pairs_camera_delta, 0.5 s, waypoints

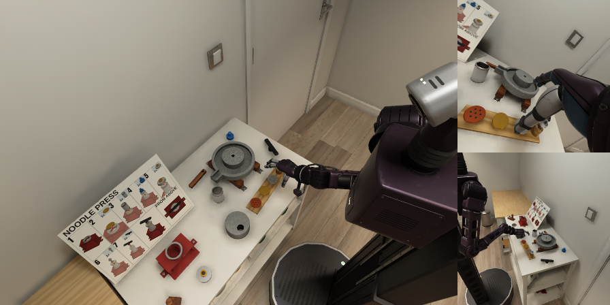R 184 90 1075, -31 42 85, -61 -78 16, 81, tips 13 -11 103, 20 89 104, 5 90 105, -8 33 56, -18 32 50. Base. Camera 1097, -7 -59 -80

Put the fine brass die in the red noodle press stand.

position x=-25 y=+52 z=+86 rotation rx=-8.5 ry=+15.3 rz=-11.0 grip=-24 thumb thumb_x=+0 thumb_y=+20 thumb_z=+2 index index_x=+0 index_y=-14 index_z=+2 middle middle_x=+0 middle_y=-15 middle_z=+0 ring ring_x=+0 ring_y=+1 ring_z=+0 little little_x=+0 little_y=+1 little_z=-1 | base forward=+0 left=+0 turn_left=+0.0
